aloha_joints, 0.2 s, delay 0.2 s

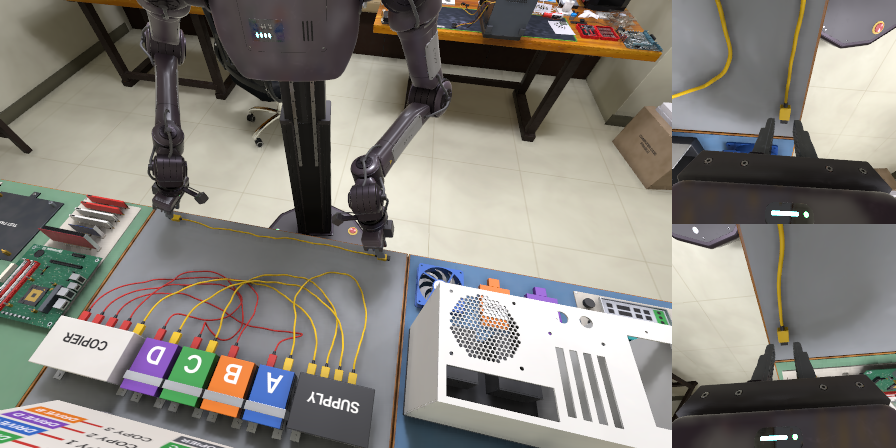R joints -43 27 1 115 -1 -80 119, 215 -388 800, -8 -38 -92, 98 -20 0, 26. L joints -11 26 -35 105 33 -88 84, 343 229 800, 6 29 -96, -98 21 0, 26. Torso joints 839. Base. Camera 782 101 1540, -58 0 -82, -1 100 1
[-0.191, 0.454, -0.614, 1.829, 0.584, -1.536, 1.472, 0.23, -0.752, 0.473, 0.026, 2.008, -0.019, -1.402, 2.076, 0.23, 0.839, 0.000, 0.000, 0.000]

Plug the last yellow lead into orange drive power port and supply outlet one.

[-0.197, 0.434, -0.603, 1.797, 0.579, -1.507, 1.465, 0.23, -0.739, 0.480, 0.007, 1.979, -0.012, -1.384, 2.082, 0.23, 0.839, 0.000, 0.000, 0.000]
